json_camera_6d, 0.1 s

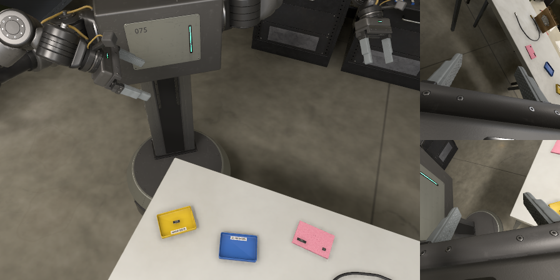R -172 -155 874, 74 23 64, 22 81 -55, 110. L 509 -243 1045, 17 99 -1, -85 14 -51, 93. Base. Camera 929, 0 -59 -81
{"right": {"position": [-0.172, -0.155, 0.874], "rotation": [0.638, -0.546, -0.543, 0.225, 0.807, -0.547], "gripper": 0.110}, "left": {"position": [0.509, -0.243, 1.045], "rotation": [0.498, -0.098, -0.862, -0.851, 0.138, -0.507], "gripper": 0.093}, "base": [0.000, 0.000, 0.000]}

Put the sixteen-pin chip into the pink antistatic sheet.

{"right": {"position": [-0.172, -0.155, 0.874], "rotation": [0.638, -0.546, -0.544, 0.225, 0.807, -0.546], "gripper": 0.110}, "left": {"position": [0.476, -0.204, 1.024], "rotation": [0.484, -0.038, -0.874, -0.871, 0.068, -0.486], "gripper": 0.089}, "base": [0.000, 0.000, 0.000]}
